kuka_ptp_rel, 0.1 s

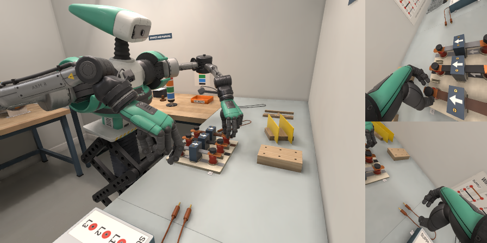R joints 117 92 -93 122 90 -66 11, 462 -325 990, -1 0 -100, 94 35 -1, 32, tips 15 23 124, 24 71 125, 7 71 126, -10 40 66, -22 39 59. L joints 103 57 -101 115 82 -47 11, 490 107 868, -3 3 -100, -64 77 4, 36, tips 15 -20 125, 24 -71 125, 7 -71 125, -10 -40 66, -22 -39 59. Torso joints 200. Base. Camera 701 -630 1216, -47 81 -36, 88 48 -6

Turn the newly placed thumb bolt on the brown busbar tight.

R: PTP_REL {A1 -0.03, A2 -0.02, A3 -0.04, A4 -0.11, A5 0.03, A6 0.05, A7 -0.09}
R: GRIP(32.4)
L: PTP_REL {A1 -0.21, A2 -1.03, A3 0.29, A4 -1.57, A5 0.63, A6 -0.04, A7 -0.74}
L: GRIP(25.0)
